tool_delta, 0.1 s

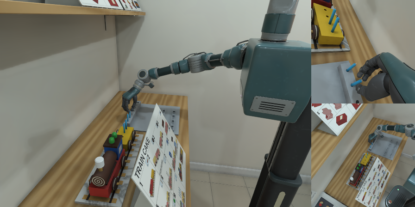R -142 526 1013, -5 100 -5, -80 -7 -60, 12, tips 15 33 124, 24 60 125, 7 60 125, -10 40 66, -21 39 60. Base. Camera 615, 1 43 90, 100 -3 0

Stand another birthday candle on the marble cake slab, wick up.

R500499514500500500500t500500500i500500500m500500500r500500500l500500500 B500500500
